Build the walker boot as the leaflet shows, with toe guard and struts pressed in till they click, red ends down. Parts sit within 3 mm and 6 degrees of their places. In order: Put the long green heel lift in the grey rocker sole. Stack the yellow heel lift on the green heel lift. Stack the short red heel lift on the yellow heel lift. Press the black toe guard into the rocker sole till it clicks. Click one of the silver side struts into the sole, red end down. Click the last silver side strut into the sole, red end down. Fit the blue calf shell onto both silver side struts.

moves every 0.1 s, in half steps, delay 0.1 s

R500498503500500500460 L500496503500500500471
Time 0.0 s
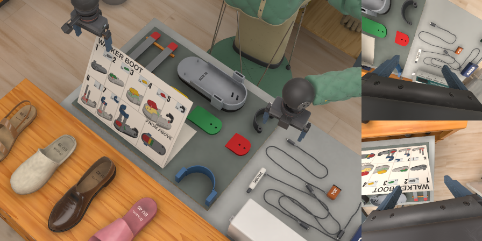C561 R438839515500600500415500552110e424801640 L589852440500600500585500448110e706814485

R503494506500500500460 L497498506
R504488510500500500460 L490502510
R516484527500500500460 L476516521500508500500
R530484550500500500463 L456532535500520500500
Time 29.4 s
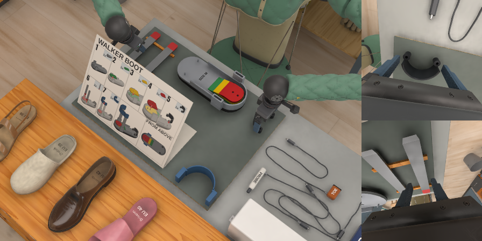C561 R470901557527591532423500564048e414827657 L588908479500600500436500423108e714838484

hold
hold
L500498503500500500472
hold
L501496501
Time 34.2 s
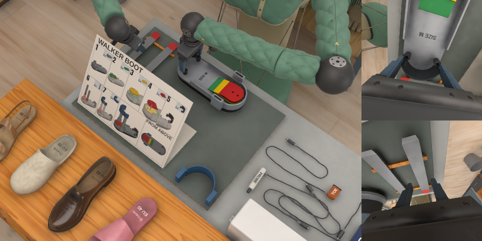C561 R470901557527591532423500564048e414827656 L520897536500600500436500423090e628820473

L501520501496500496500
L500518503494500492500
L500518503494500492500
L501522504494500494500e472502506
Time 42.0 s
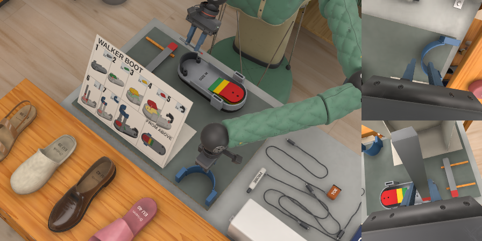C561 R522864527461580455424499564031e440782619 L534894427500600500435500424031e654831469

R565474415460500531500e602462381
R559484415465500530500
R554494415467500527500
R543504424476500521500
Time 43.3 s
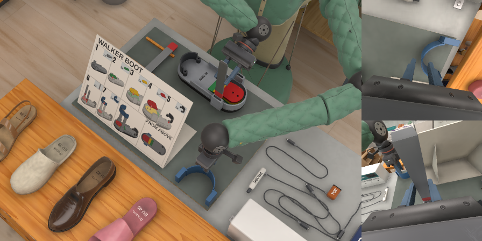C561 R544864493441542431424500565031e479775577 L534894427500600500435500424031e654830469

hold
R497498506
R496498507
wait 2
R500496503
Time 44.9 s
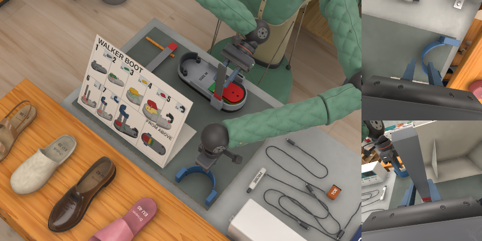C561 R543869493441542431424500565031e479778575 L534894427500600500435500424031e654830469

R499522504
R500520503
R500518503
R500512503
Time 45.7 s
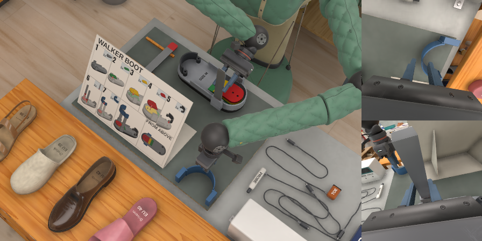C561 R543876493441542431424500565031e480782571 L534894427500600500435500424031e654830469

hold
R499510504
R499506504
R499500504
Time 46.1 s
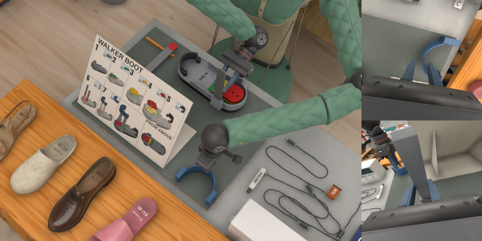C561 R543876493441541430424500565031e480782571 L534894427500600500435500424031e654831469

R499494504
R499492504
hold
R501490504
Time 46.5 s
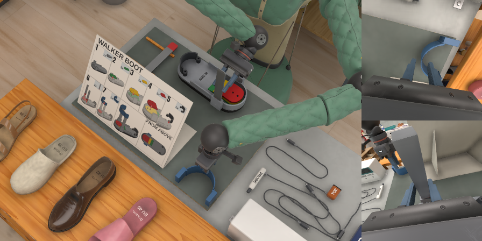C561 R543876493441542431424500565031e480782572 L534895427500600500435500424031e654830469

Re506500497
hold
hold
hold
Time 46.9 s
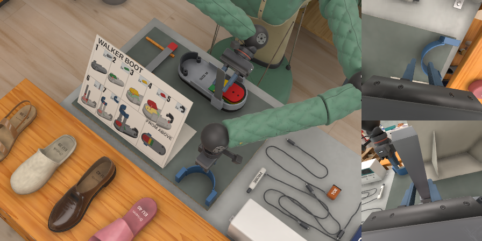C561 R543875493441542431424501565031e480780572 L534894427500600500435500424031e654830469

R499500504
R499504504501500501517
hold
hold
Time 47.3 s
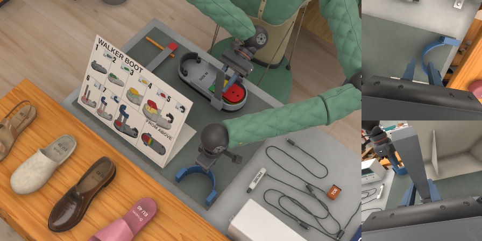C561 R543876493441541431424501565035e480781572 L534894427500600500435500424031e654830469

R499498504503500500500
hold
R504496507
R510492518501500499500
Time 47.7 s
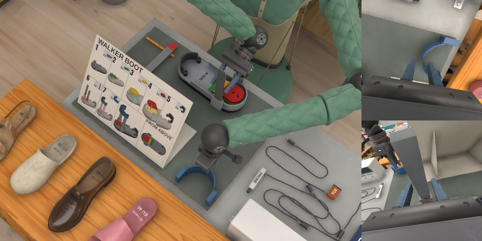C561 R543876493441542431424499565048e480781572 L534894427500600500435500424031e654830469

R511488542506500494500
R503486565513500487500
R474498574527500476500
R446510576538500468500
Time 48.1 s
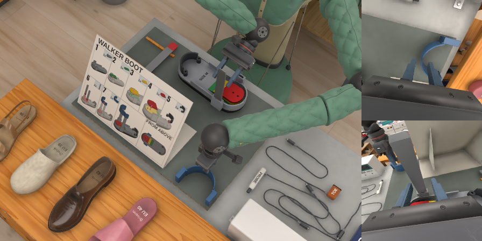C561 R545875501443548433424500565048e477779575 L534894427500600500435500424031e654830469

R433516575544500462500
R435516571545500460500
R438516571547500459500
R438516573547500459500e397564603
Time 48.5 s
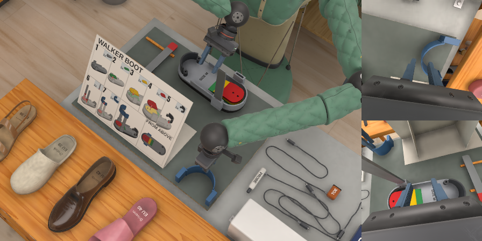C561 R532878517460579453424500564048e451786596 L533894427500600500435500424031e654830469

R438516573547500459500
R436514572547500462500
R436518569548502460500
R435520565547502459500e441582573
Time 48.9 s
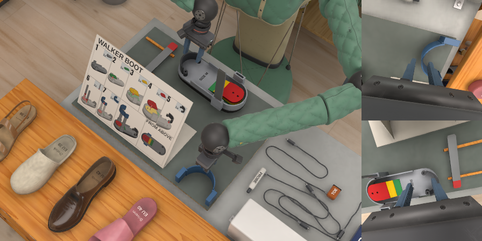C561 R519881532486598484423500564048e431799618 L534894427500600500435500424031e654830469

R432526559547500459500e452580562
R431530555547500462500e462580547
R435536542545500463500e472576525
R439542530541500465500e480570508
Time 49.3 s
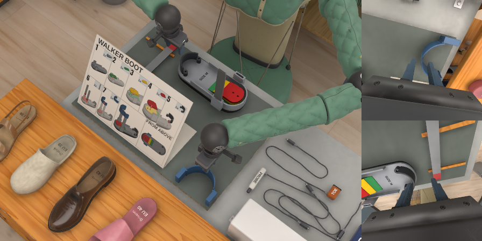C561 R504887545516597519424500565048e420815634 L534894427500600500435500424031e654831469

R445548513534500472500
R455548500523500483500
R470538493511500492500
R483530494506500497500
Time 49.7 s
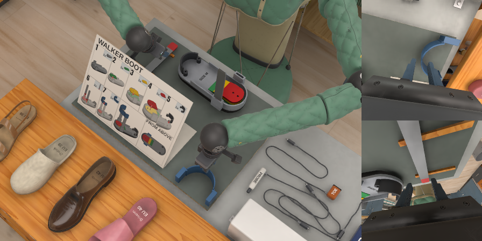C561 R492897548536584542424500565048e416828636 L533894427500600500435500424031e654831469

R494516497
R499506499
R501500499
hold
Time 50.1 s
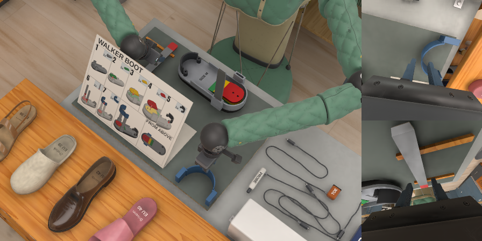C561 R489902547537582544424500565048e416831635 L533894427500600500435500424031e654830469

hold
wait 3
R503496500
R506496500
hold
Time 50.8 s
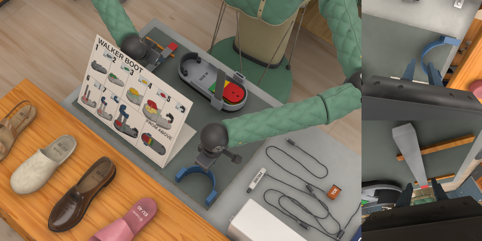C561 R489902546537582544424500565048e416831635 L534894427500600500435500424031e654830469

hold
R501498501
hold
R503502503
R506508506e503504486
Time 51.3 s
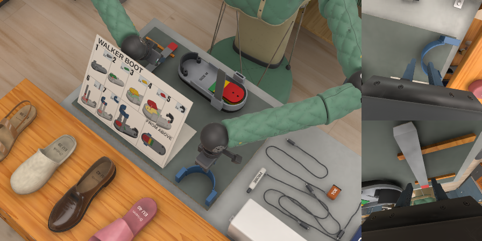C561 R489902546537582544424500565048e416831635 L534894427500600500435500424031e654830469

R511516511e501510487
R517526517e500518489
R516528518e500520489
R514524517e499518493
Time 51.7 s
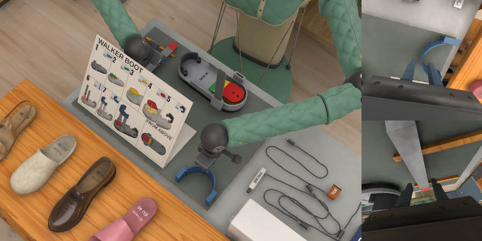C561 R492907549537582544424499565048e416832635 L534894427500600500435500424031e654830469

R511516511499500499500e500512492
R507508507
R503502503
hold
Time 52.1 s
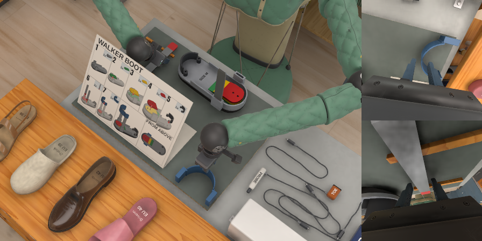C561 R493911551537582543424500565048e415834635 L534894427500600500435500424031e654830469

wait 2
R503496503500500500468
hold
R501498501
hold
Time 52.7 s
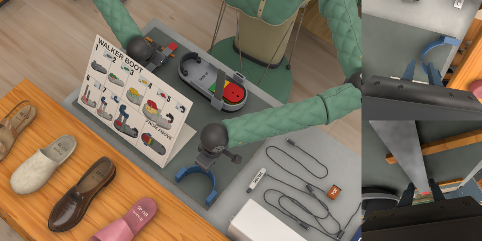C561 R494911551537582544424500565032e415834636 L534894427500600500435500424031e654830469

hold
hold
R501494501
R503486503
R510468504497500503500
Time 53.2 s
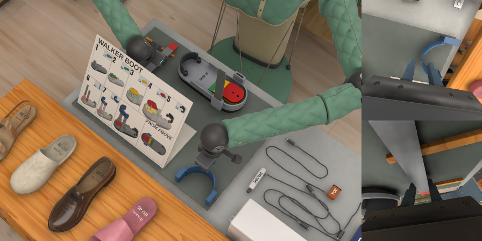C561 R493911551537582544424500565031e415834636 L533894427500600500435500424031e654831469

R521442510492500508500
R534424509482500516500e508454503
R545418503472500523500e513438501
R555420490463500531500
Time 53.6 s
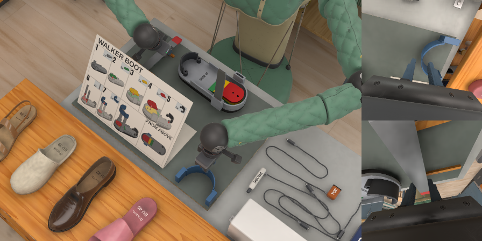C561 R499898552530589535424500565031e416828638 L533894427500600500435500424031e654830469

R562426477460500534500
R569434468459500535500
R572446465459500535500e544420439
R575452459459500535500e554416427
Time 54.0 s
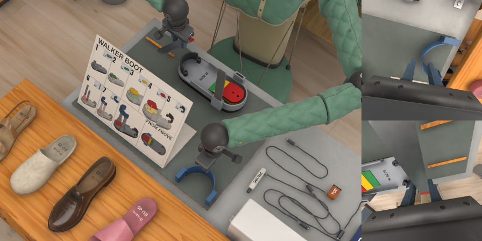C561 R512884547505600506424500565031e421811634 L534894427500600500435500424031e654831469

R578456456458502534500e564420417
R581462453456500535500e576420404
R582468452459500535500e591422395
R581470451459500535500e605426393
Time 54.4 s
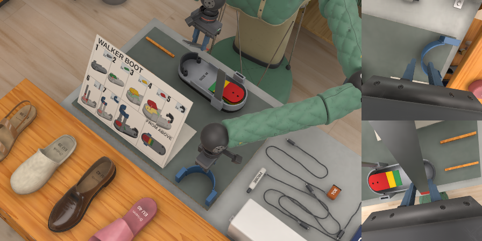C561 R529875537479594475424500565031e436791617 L534894427500600500435500424031e654830469

R582474452459500535500e619432390
R583476453459500535500e630440390
R585478455460500534500e640450394
R582482460466500528500e633464407
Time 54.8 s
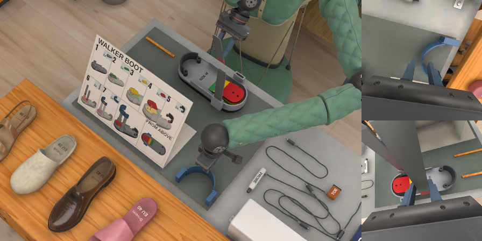C561 R547870526456574449424499565031e462774594 L534894427500600500435500424031e654831469

R574488469475500520500e610480424
R561494479486500511500
R541498487493500504500
R525500494
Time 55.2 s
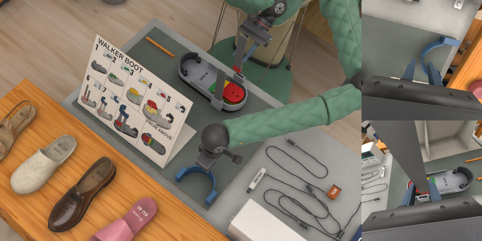C561 R563869519447558439424500566031e489767578 L534894427500600500435500424031e654830469

R513500499
hold
R503498503499500501500
hold
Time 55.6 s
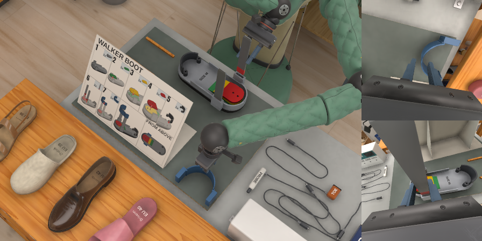C561 R565869518447558438424500565031e492768575 L534894427500600500435500424031e654830469

R500498503
hold
hold
hold
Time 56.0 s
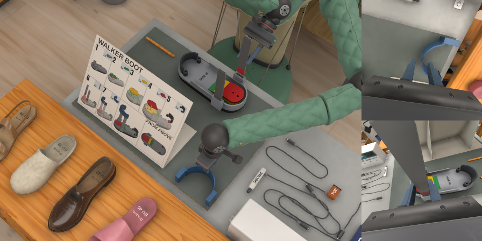C561 R565870518447557438424500565031e493767575 L534894427500600500435500424031e654830469

hold
hold
R499496504
R497496506
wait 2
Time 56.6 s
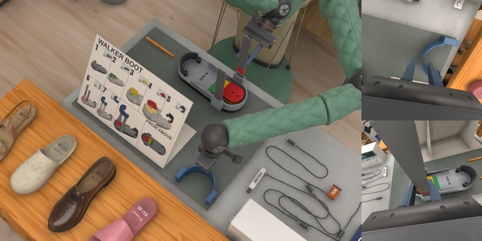C561 R565869518447557438424500565031e493767575 L534894427500600500435500424031e654830469

hold
R501500504
R503502503
R503504503
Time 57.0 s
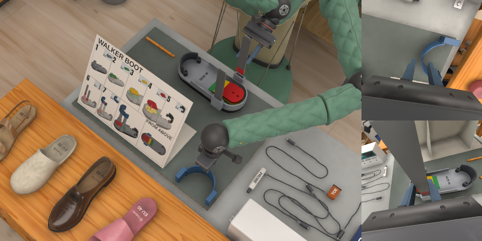C561 R565870518447557438424500565031e493767575 L534894427500600500435500424031e654830469

R500508503501500501500
R500514503
R500518503
R500522503
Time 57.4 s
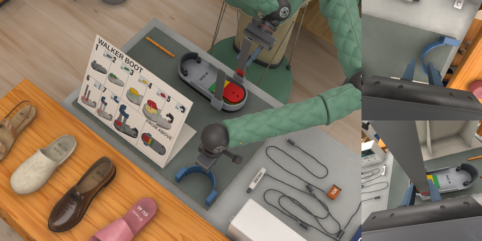C561 R565873518446557438424499565031e494769573 L534894427500600500435500424031e654830469

R499524504
R499522504
R499522504
R501520504
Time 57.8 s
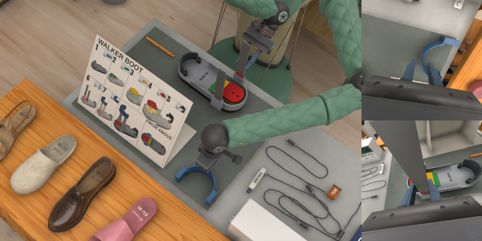C561 R565878518446557438424500565031e495772570 L534894427500600500435500424031e654830469

R500518503
R500514503
R499510504
R499510504
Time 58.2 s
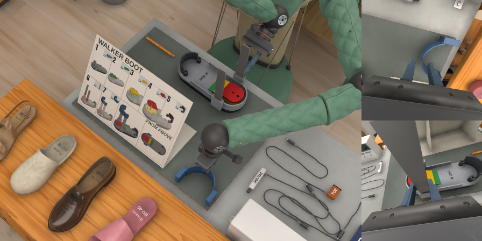C561 R565882518446557438424500565031e496774567 L534894427500600500435500424031e654830469

R499514504
hold
hold
R496508501
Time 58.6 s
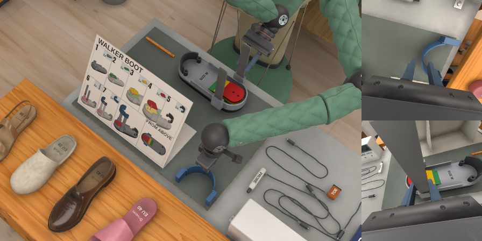C561 R566882519446556437424500565031e497774567 L534894427500600500435500424031e654831469

R496504501
R497498503
R499494504
R499492504
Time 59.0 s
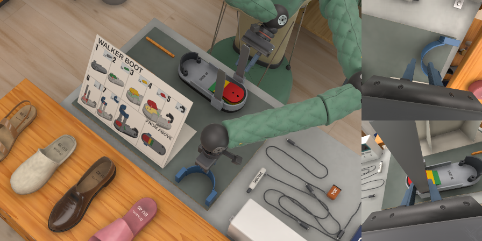C561 R565882518446557438424500565031e496774567 L534895427500600500435500424031e653831469

R499490504
hold
hold
R501494504
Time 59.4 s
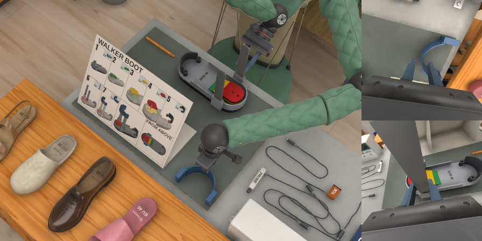C561 R565881518447558438424500565031e495774568 L534894427500600500435500424031e654830469

hold
hold
hold
hold
R499498504e506502494
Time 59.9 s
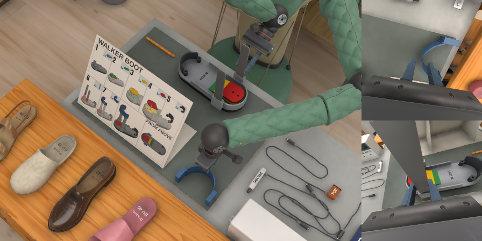C561 R565881518447558439424500565031e495774568 L534894427500600500435500424031e654830469

R500502503497500503517
hold
hold
hold
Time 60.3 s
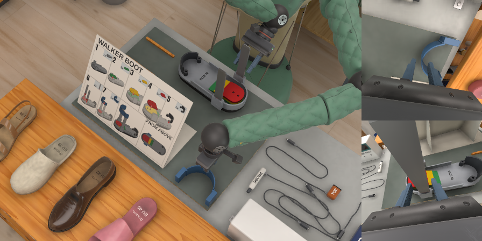C561 R565882518446557438424500565048e496774567 L534894427500600500435500424031e654830469

R500498506
R504494510
R510492518501500499500
R517492540503500497500
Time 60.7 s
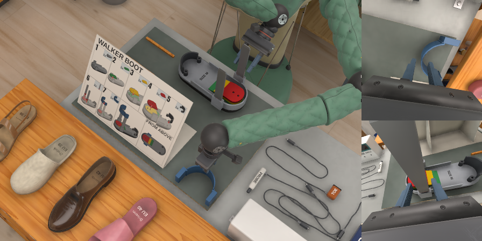C561 R566881519446557438424500565048e497773567 L534894427500600500435500424031e654830469

R514492562506500494500
R482490569510502490500
R439486564516500487500
R412482545518500484500
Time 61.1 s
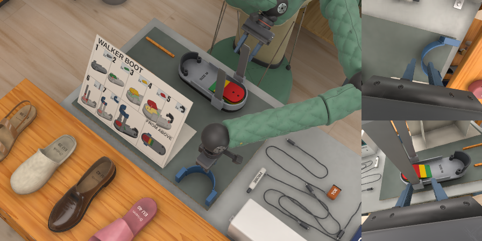C561 R565880531449564442424500565048e493772570 L534894427499600500435500424031e654830469

R400480527520500483500e351520603
R398480511518500484500e360528612
R400478504518500484500e368538614
R401480500518500484500e378548613
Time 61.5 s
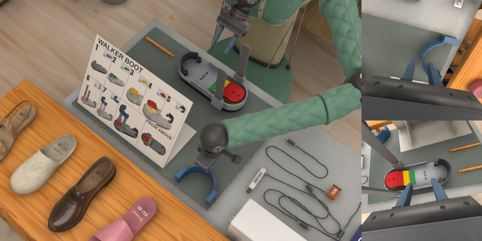C561 R543876536458577452424499565048e464775592 L533894427500600500435500424031e654830469

R402482496517500486500e395552605
R402488496517502486500e412554596 L501504501
R405490496514502486500e426550588 L500512500
R412492497508500492500e441546576 L499524501
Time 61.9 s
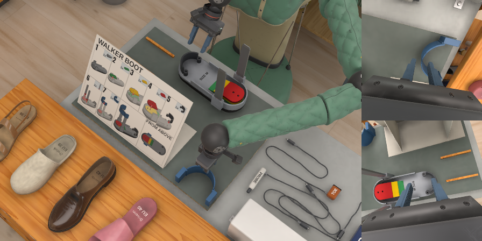C561 R522873535468587463424500565048e441784616 L534895427500600500435500424031e654831469

R426496500504500496500e458540557 L497530503
R446498503e472530540 L500534503
R465496504 L501532501
R483496506 L503526503
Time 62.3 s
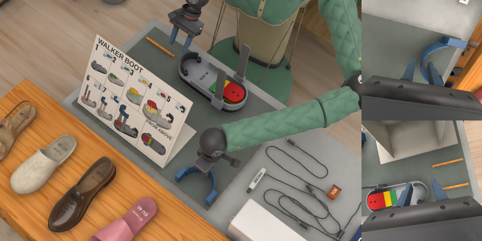C561 R507873534471589466424500565048e431791631 L533903427500600500435500424031e654834468

R493496504 L503520503
L501510501
R501498501 L501504501
hold
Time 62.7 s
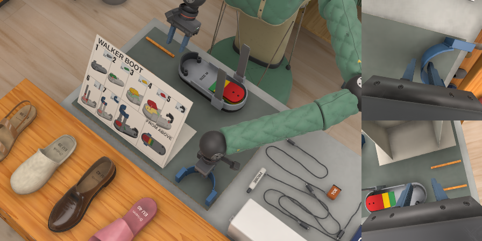C561 R505873535471589466424500565048e429792634 L534907427500600500435500424031e654836468

hold
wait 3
R503498500 L497496503
hold
hold
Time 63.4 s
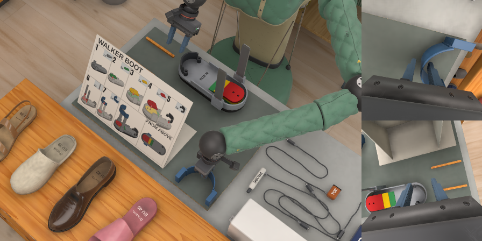C561 R505873534470589466424500565048e430792634 L533907427500600500435500424031e653837468

hold
L503496503500500500470
hold
hold
L500498503
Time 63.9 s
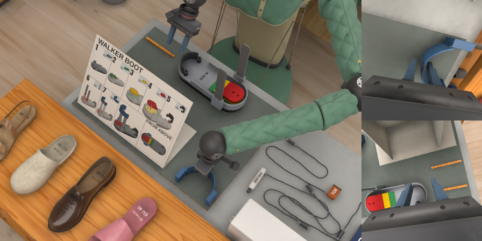C561 R505873534470589466424500565048e430792633 L533907427500600500435500424016e653837468

hold
hold
L500494503
L501486504
L508468511500504500500
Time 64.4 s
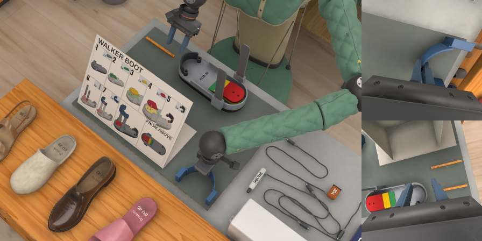C561 R505873534470589466424500565048e430792633 L533907427500600500435500424006e653837468

L524448524500508500500e514482503
L540432537500518500500e534474506
L551420545500532500500e547476507
L558420550500542500500e551478509
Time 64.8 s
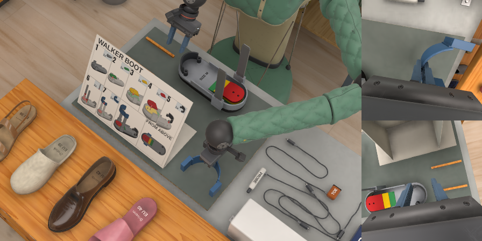C561 R505873534471589466424500565048e430792633 L539895433500600500428500431006e660832469

L558426550501548499500e549480510
L555426547501550499500e547484510
L552426547501550499500e545484511
L554424548500550500500e547484513
